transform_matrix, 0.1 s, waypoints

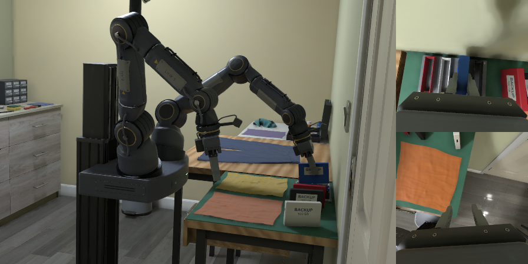R 375 -331 953, 20 6 -98, 30 -95 0, 46. L 659 112 891, 42 1 -91, 1 -100 0, 19. Base. Camera 654 -1681 1305, -24 96 -16, 97 25 5
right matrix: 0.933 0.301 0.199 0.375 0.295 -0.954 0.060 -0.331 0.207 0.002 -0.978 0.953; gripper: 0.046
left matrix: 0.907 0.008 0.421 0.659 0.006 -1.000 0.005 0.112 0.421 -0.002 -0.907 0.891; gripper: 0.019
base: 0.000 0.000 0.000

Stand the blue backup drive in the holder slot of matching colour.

right matrix: 0.937 0.291 0.192 0.375 0.285 -0.957 0.059 -0.331 0.201 0.000 -0.980 0.952
left matrix: 0.919 0.003 0.394 0.657 0.002 -1.000 0.002 0.112 0.394 -0.001 -0.919 0.877; gripper: 0.000
